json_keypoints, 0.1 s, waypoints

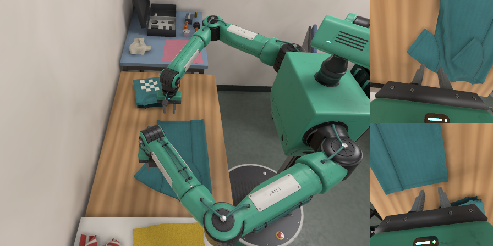R 589 -205 93, 1 0 -100, 100 0 1, 35. L 639 125 100, 0 0 -100, -100 1 0, 35. Base. Camera 566 645 999, -5 -65 -76, -100 1 5
{"right": {"points": [588.4, -205.3, 212.5, 561.9, -204.9, 92.3, 616.7, -205.1, 92.7]}, "left": {"points": [638.7, 124.7, 219.5, 611.6, 125.7, 99.5, 666.7, 124.9, 99.6]}, "base": [0.0, 0.0, 0.000]}

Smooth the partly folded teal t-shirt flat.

{"right": {"points": [592.0, -205.3, 207.0, 571.3, -205.5, 85.7, 626.1, -205.7, 88.7]}, "left": {"points": [648.9, 118.8, 213.4, 627.2, 119.4, 92.2, 682.2, 118.6, 94.8]}, "base": [-0.2, 0.3, 0.001]}
